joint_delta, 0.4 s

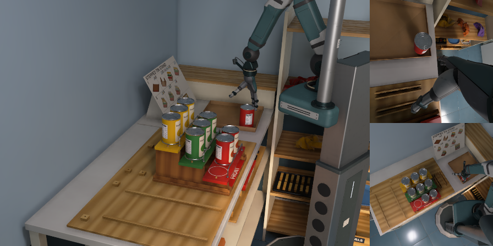R joints -16 21 136 24 123, 400 122 196, 17 58 -80, -23 -77 -60, 96, tips 21 -13 123, 27 141 99, 4 145 110. Torso joints 805. Base. Camera -896 1641 969, 68 -61 -41, -67 -75 1

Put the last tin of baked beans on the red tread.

R593534456509582500t500500500i500500500m500500500 B500500500
